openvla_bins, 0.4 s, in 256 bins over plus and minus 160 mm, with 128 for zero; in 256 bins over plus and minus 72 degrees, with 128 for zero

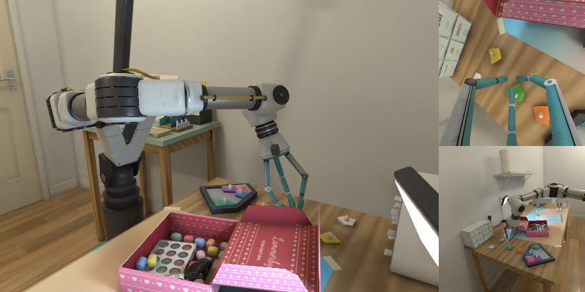R 199 162 858, 34 94 6, -77 24 59, 22, tips 0 -17 200, 15 9 200, -15 9 199. Camera 462, -1 -96 -29

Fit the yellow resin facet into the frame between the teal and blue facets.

162 143 90 132 171 143 32 128 128 128 128 128 128 128 128 128
